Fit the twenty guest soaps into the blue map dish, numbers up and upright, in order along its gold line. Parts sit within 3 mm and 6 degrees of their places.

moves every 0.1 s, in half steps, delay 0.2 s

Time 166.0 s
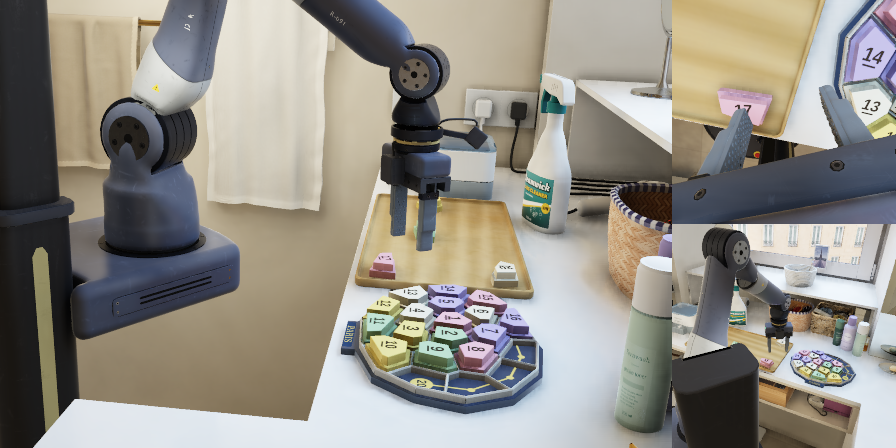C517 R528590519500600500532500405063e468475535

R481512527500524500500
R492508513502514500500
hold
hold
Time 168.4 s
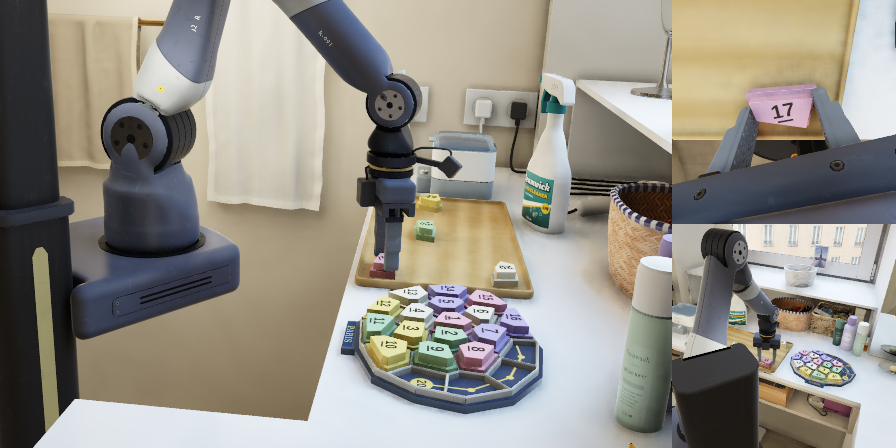C517 R524600524500600500518500402051e472477536

hold
hold
R500488500
R500474500
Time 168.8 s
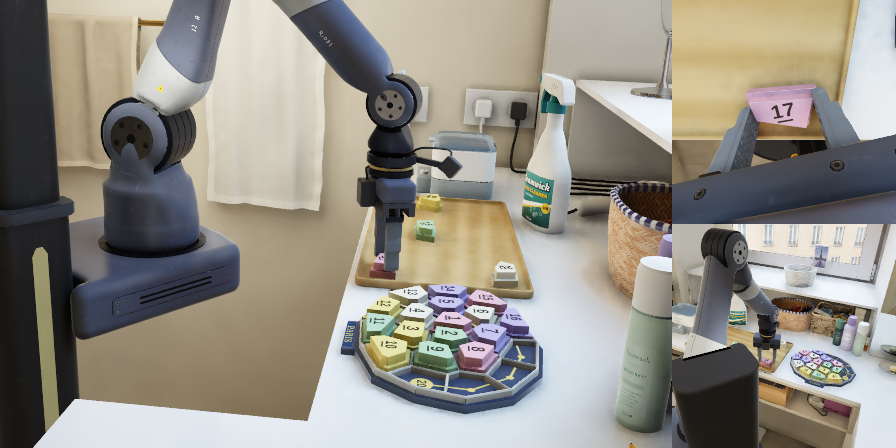C517 R524600524500600500518500402051e472477536

R498462500
R502458498
R513460476500502500500
R524466453500504500500
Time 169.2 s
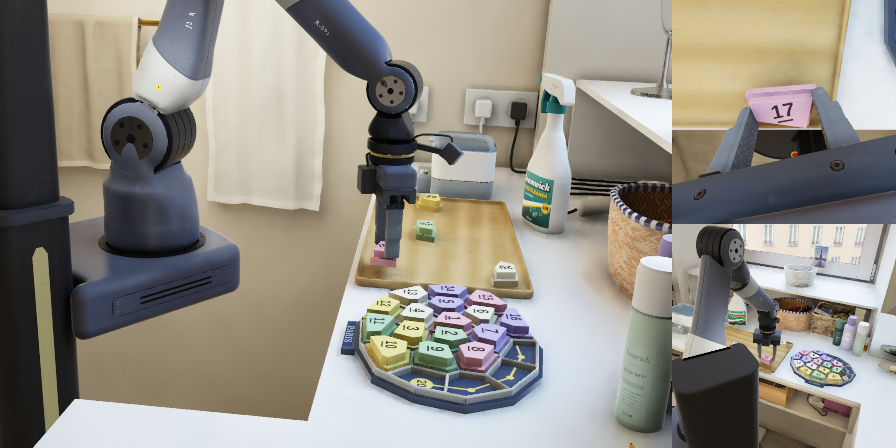C517 R524592523500600500518500402051e466475537

R538474429500506500500
R544482416498508500500
R547490410498508500500
R547494410498508500500
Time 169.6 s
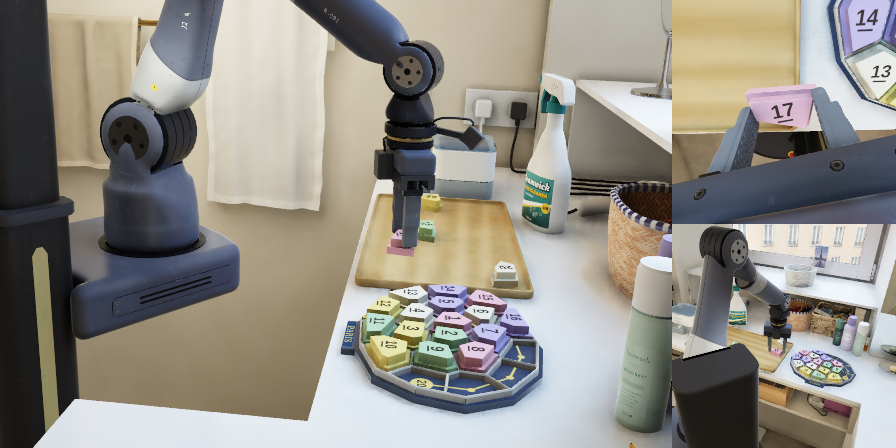C517 R533587507500600500513500401051e469476532

R547498410500506500500
R547500410500506500500
R548502412498508500500
R546504412498508498500
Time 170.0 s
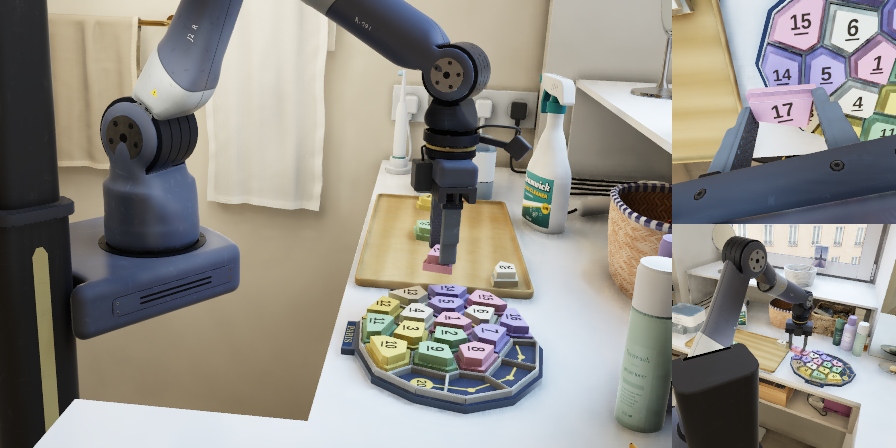C517 R543586488499600501507501400051e479483522

R547508410500508498500
R547512410500508500500
R544516416498508500500
R539516427498506498500
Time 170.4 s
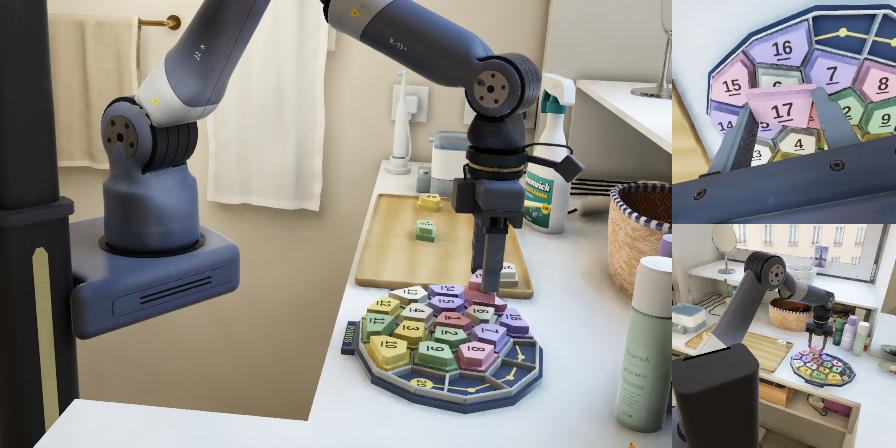C517 R553588470499600501502501400051e488494511

R527516444500506498500
R518514466
R508506485498502500500
R502500498498502500500
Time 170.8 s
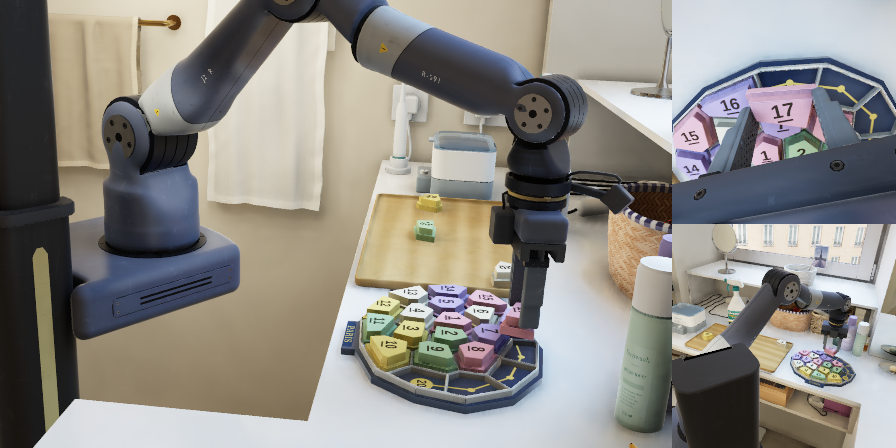C517 R560592457500600501498501400051e494505503

hold
hold
hold
hold
